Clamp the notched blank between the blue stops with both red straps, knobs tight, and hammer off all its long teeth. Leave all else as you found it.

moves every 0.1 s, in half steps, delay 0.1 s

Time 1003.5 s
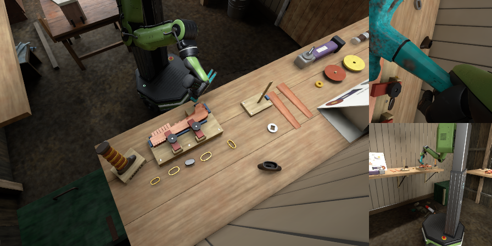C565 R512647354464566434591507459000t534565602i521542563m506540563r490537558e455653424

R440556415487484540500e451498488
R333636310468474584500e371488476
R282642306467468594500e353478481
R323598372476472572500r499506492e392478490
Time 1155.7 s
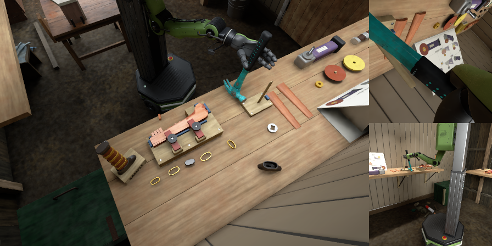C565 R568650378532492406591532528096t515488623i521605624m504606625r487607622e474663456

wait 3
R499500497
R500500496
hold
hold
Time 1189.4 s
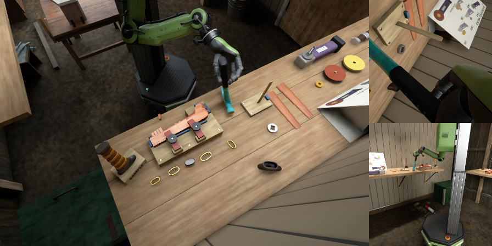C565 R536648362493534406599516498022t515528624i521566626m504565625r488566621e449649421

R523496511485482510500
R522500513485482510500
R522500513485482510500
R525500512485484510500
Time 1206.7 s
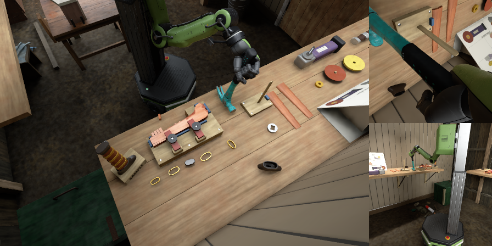C565 R554647357498522403582556511000t536565602i520538569m506537570r490535567e480656426

R525500512503488523500
R525500512503488523500
R524500514502488520500
R519504518502486520500i500507485
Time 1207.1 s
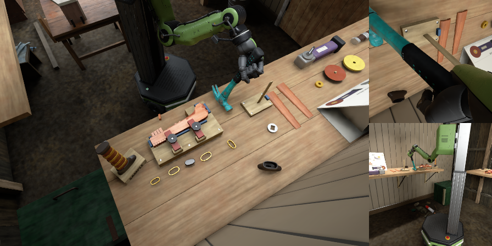C565 R558648358502523403573567517000t536565602i520538569m506537570r490535567e486654427

R516506521502486520500
R510510522502486520500m501507483
R508512526501486519500
R506512525501486519500
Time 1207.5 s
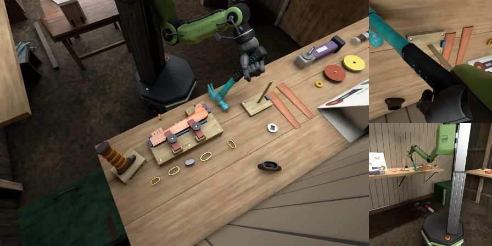C565 R561651363510523403560576524000t536565602i520538569m506537570r490535567e490655430

R506512525501486519500t499506496r501504480
R506512525501486519500i500507484
R506512525501486519500m501507482
R506510522501484519500
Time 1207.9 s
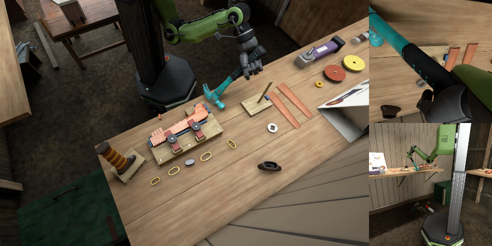C565 R563654367517523404549582529000t536565602i520538569m505537569r490535567e491657433

R506510522500484521500t498506496
R503512523501484522500
R504510521501486519500
R503510518502488517500
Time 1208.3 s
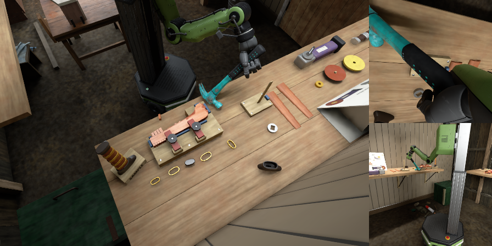C565 R565657372525525406535588533000t535565602i520538569m505536569r490535567e492658435

R501506514501490514500
R498502508r502505480
R496498502500498507500
hold
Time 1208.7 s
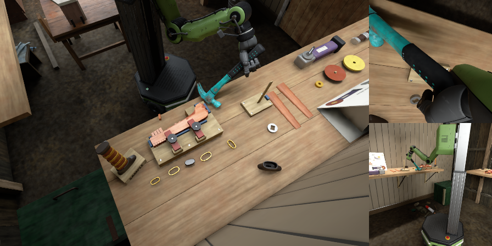C565 R566659374528526408530589534000t535565602i520538569m505536569r490535567e492658436

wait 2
Ri499507484
R494494499
hold
R492494498
hold
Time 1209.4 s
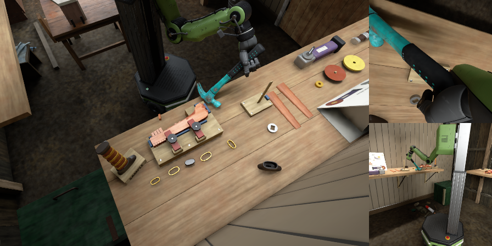C565 R566658374528526408530589534000t535565602i520538569m505536569r490535567e492658436

R494496499
R496496500e510504494
R496498495502502504500
R495498488505508503500i500507483
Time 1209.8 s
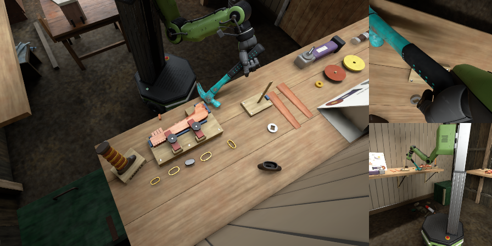C565 R565659374528526408530589534000t535565602i520538569m505536569r490535567e493660436

R496496484508512502500
R493500484508512502500
R495500485508512502500
R496502484508512502500
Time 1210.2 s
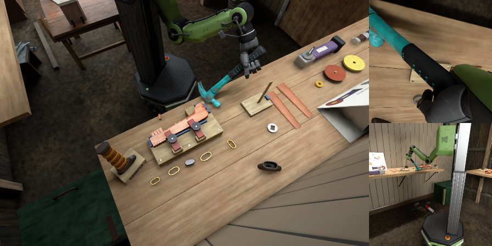C565 R565659371521529407535587535000t535565602i520538568m505536569r490535567e495657434

R496506484510512503500
R496508484510512503500
R497510485509512501500
R496510486509512501500
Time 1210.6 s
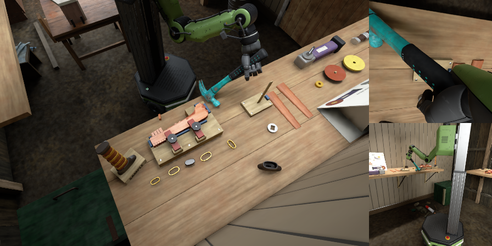C565 R564659368514534407538585536000t535565602i520538568m505536569r490535567e497654432

R496512486509512501500
R499514486510512499500
R499516486508514498500
R499516486506514497500
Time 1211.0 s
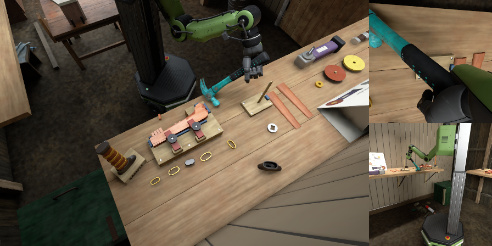C565 R564659364506538408542583537000t535565602i520537568m505536569r490535567e499651430

R499518486508514495500
R500518484506512494500
R500518484506512494500i500508484
R500520484504512493500
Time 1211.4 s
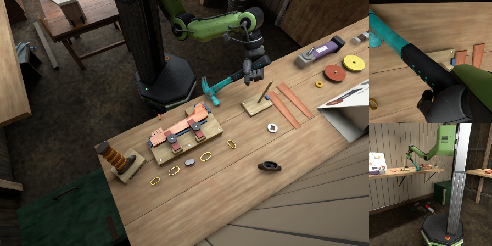C565 R562659361499541409548580535000t535565602i520537568m505536569r490535567e500647428

R501520482502512492500
R499520481502512492500
R499520481502512489500
R502520480500512488500
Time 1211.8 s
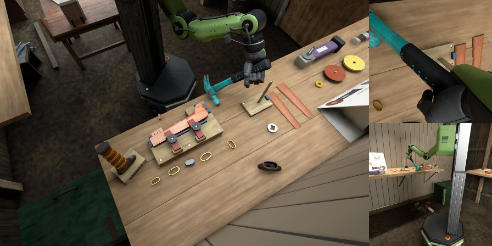C565 R561659357492544411553578534000t535565602i520537568m505536569r490535567e501644427

R502520480500512488500t499507496
R502520480500512488500i500508485
R505520484497508489500
R505520491
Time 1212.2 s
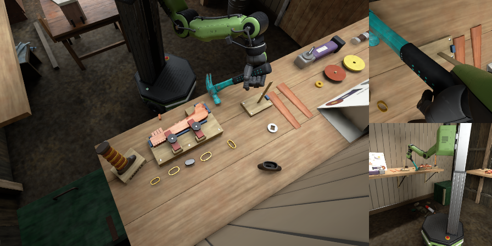C565 R560659355486547413557575532000t535565602i520537568m505536569r490535567e502642425

Rm501507483
hold
Rt498507495
R504520500491496492500
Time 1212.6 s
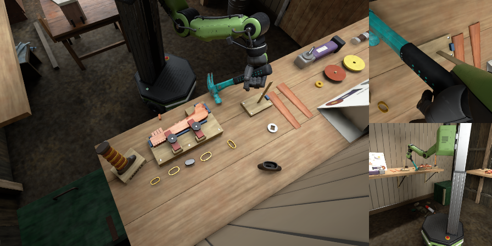C565 R560659354484548414559575531000t535565602i520537568m505536569r490535567e503641425

R503522506489490496500t498508494
R502524513488486497500
R500526516487486499500
R496526514487484499500
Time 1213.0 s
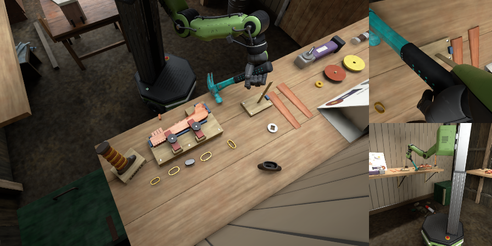C565 R562658357489546412556576533000t535565601i520537568m505536569r490535567e502644427

R495528513486484501500r503505480
R493530512486482501500t499507495
R492530514486482501500i500508486
R491532511486482504500m502508483
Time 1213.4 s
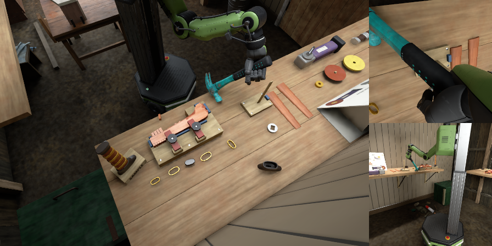C565 R563658362497543410552578535000t535565601i520537568m505536569r491535567e501648429

R489532510486482504500r502505480
R489534510486480504500
R492530514487480502500
R493532512487482502500t498507496
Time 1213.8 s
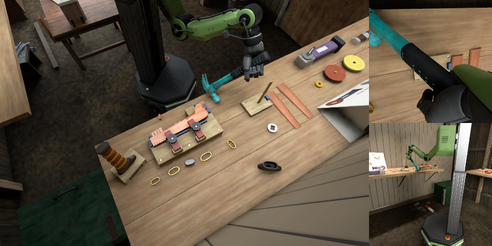C565 R563658367505539408545581537000t535566601i520537568m506536569r491535567e498652432

R493532512487482502500
R493532512489480503500
R495530516489480503500
R497530517489480503500i501508486
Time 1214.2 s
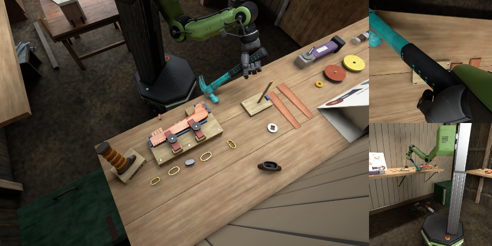C565 R563659371513535407539584537000t535565602i520537568m506536569r491535567e496656434

R499528518489482503500m501508484
R499528518490482501500
R501524519490482501500r501505480
R501524522490482501500
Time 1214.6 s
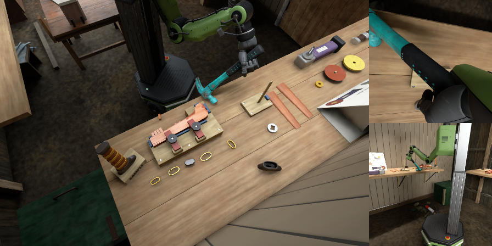C565 R563660375522531407532587537000t535565602i520537568m506536569r491535567e493660436

R503524523492482502500i500508486
R505522524493482500500
R505520524493482500500
R506518525493482500500
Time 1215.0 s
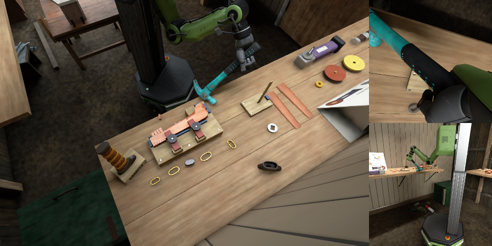C565 R563661380531528409526590536000t535565602i520538568m506536569r491535567e491663439

R506516525493482500500
R507516527493482500500
R506514529493482500500
R506514529491482499500
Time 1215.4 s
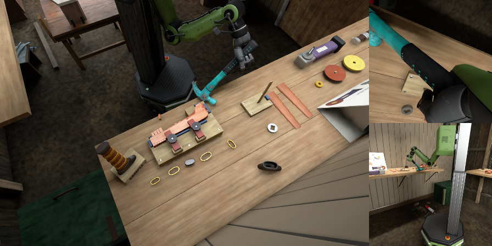C565 R564662384539525412519592534000t535565602i520538568m506536569r491535567e488666442

R504516528491482499500
R503518530493484500500
R502520529493484500500
R502520529493484500500t499507495
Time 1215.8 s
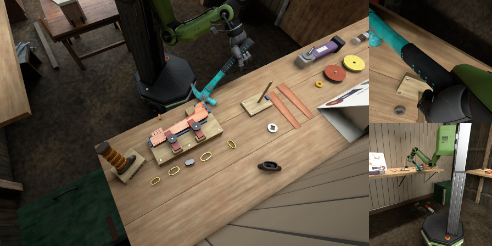C565 R563664389548521415514594531000t535565602i520538568m506536569r490535567e484669445

R501522531493484500500i500508487
R502522532494482499500
R502524532494482499500
R502524532494484499500
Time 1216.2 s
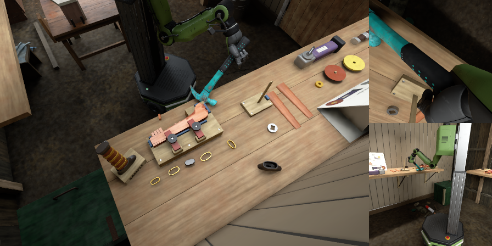C565 R562666394556517419509596527000t536566601i520538568m506536569r490535567e480673448

R501524533494484499500r501504480
R503526534494482499500t498507496m500508484
R504526537494482499500
R505528538494480499500
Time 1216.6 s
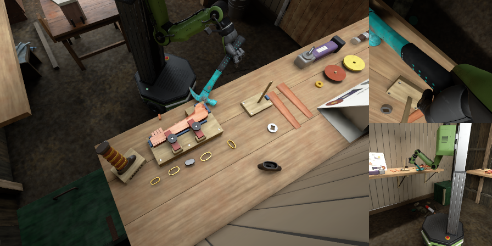C565 R560668398562514423506597522000t536566601i520538568m505536569r490535567e475675450

R507530539493478500500
R509532540495478501500m501508484
R512534542493476500500
R514532536
